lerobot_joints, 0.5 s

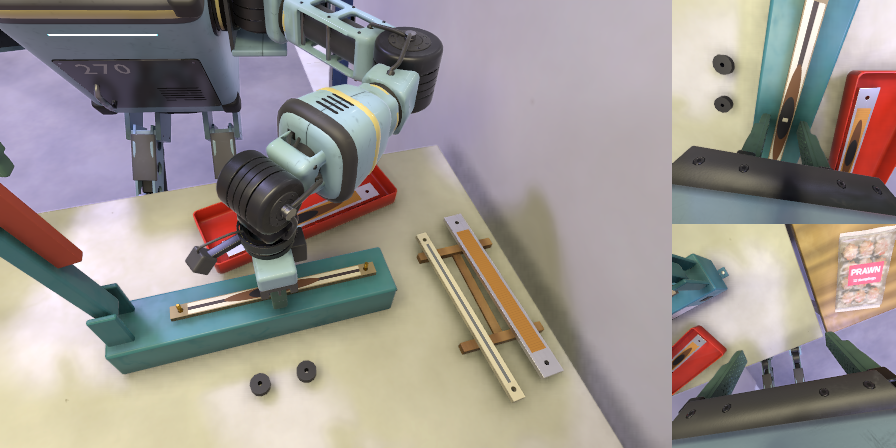R joints 149 31 -92 102 -65 97 -108, 464 -115 243, 0 0 -100, 0 -100 0, 110. L joints 125 46 -91 92 92 -92 -33, 564 271 82, 0 1 -100, -98 -20 0, 39. Torso joints 335. Base. Camera 874 311 636, -60 8 -79, 8 100 4
{"right_j1.pos": 148.8, "right_j2.pos": 30.7, "right_j3.pos": -92.0, "right_j4.pos": 101.9, "right_j5.pos": -65.0, "right_j6.pos": 96.6, "right_j7.pos": -107.7, "right_grip.pos": 100, "left_j1.pos": 125.3, "left_j2.pos": 45.7, "left_j3.pos": -90.9, "left_j4.pos": 91.7, "left_j5.pos": 92.0, "left_j6.pos": -91.9, "left_j7.pos": -32.7, "left_grip.pos": 35, "t1.pos": 335.3, "forward.pos": 0.0, "left.pos": 0.0, "turn_left.pos": 0.0}

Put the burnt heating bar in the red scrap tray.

{"right_j1.pos": 148.8, "right_j2.pos": 30.7, "right_j3.pos": -92.0, "right_j4.pos": 101.9, "right_j5.pos": -65.0, "right_j6.pos": 96.6, "right_j7.pos": -107.7, "right_grip.pos": 100, "left_j1.pos": 125.3, "left_j2.pos": 45.8, "left_j3.pos": -90.9, "left_j4.pos": 91.9, "left_j5.pos": 91.9, "left_j6.pos": -91.7, "left_j7.pos": -32.7, "left_grip.pos": 32, "t1.pos": 335.3, "forward.pos": 0.0, "left.pos": 0.0, "turn_left.pos": 0.0}
